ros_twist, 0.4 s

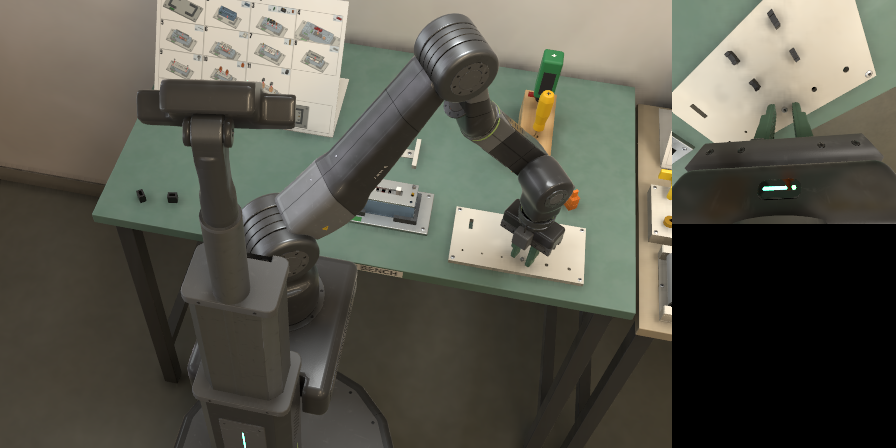R 272 -447 27, 0 0 -100, -50 -87 0, 23. Base. Camera -758 -253 1432, 59 11 -80, 20 -98 2

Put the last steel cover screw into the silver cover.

twist: {linear: {x: -0.002, y: 0.001, z: -0.003}, angular: {x: 0.00, y: 0.00, z: 0.00}}
gripper: {position: 0.000}
cmd_vel: {linear: {x: 0.000, y: 0.000}, angular: {z: 0.000}}
